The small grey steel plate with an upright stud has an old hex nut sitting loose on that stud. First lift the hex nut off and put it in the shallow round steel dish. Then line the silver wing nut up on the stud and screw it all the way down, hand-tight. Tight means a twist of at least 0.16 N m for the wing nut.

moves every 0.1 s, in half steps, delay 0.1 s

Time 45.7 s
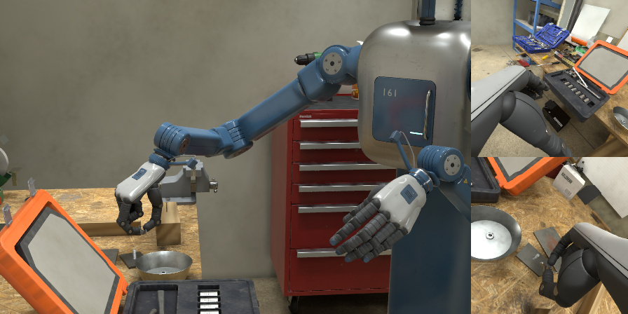C514 R433659665500600501421501438003t525549655i526581657m509564589r486561579l469559572e500617784 L562631592428566524532500595136t521515675i530352677m506351678r482350673l460353646e698665631

R489500471497464501500
R491498472497468501500
R492498474498472499500
R494498480498476499500
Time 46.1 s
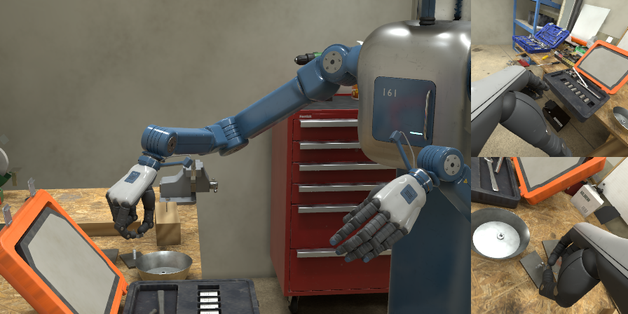C514 R430659659500600501439501420003t525549655i526581657m509564589r486561579l469559572e496615780 L562631592428566524532500595136t521515675i530352677m506351678r482350673l460353646e698665631

R495498487497482501500
R497498492497490501500
hold
hold
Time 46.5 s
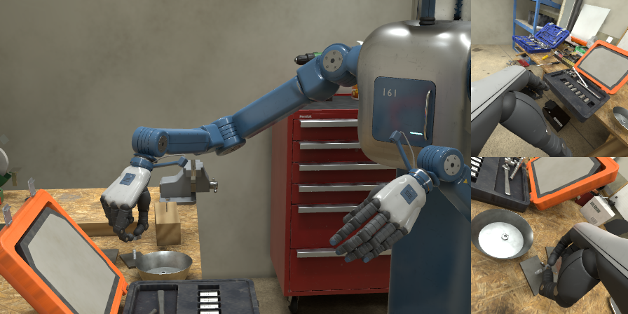C514 R429660656500600501449501414003t525549655i526581657m509564589r486561579l469559572e495614778 L562631592428566524532500595136t521515675i530352677m506351678r482350673l460353646e698665631

hold
hold
R503498499501500498500
R503500499506498496500
R501504498511498494500
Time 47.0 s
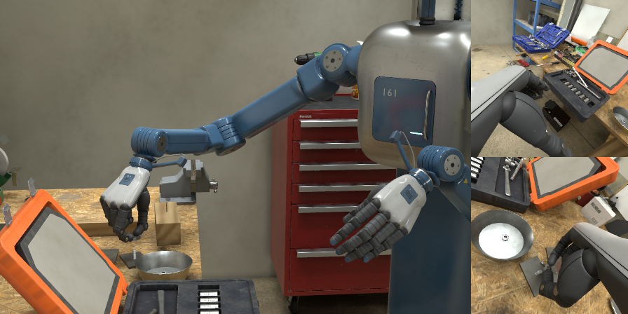C514 R429660656501600502449503414003t525549655i526581657m509564589r486561579l469559572e494614777 L562631592428566524532500595136t521515675i530352677m506351678r482350673l460353646e698665631

R501506498515498491500
R500506496518498490500
R500506496520496489500
R502506496518496490500
